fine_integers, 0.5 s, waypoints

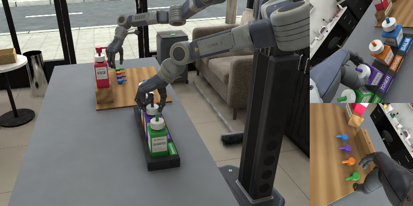R 495 -525 57, 0 0 -100, 74 68 0, 53, tips 15 13 124, 24 81 125, 6 81 125, -10 40 66, -22 39 59. L 475 188 148, 0 0 -100, -81 58 0, 34, tips 15 -22 124, 24 -71 125, 6 -71 125, -10 -40 59, -21 -40 53. Base. Camera 683 1043 627, -22 -86 -46, -96 26 -3
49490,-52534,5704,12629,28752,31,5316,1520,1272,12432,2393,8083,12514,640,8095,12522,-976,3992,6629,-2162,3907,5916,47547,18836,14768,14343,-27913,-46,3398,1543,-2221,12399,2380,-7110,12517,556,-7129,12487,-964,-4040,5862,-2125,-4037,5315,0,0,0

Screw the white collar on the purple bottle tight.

49466,-52537,5725,12632,28755,36,5319,1527,1281,12434,2390,8048,12515,637,8099,12517,-982,3989,6565,-2143,3902,5916,47695,18889,14710,5516,-30981,-39,1933,1568,-4068,11915,2265,-6211,12312,570,-6227,12202,-1059,-4190,5631,-2130,-4136,5100,-4,-4,0
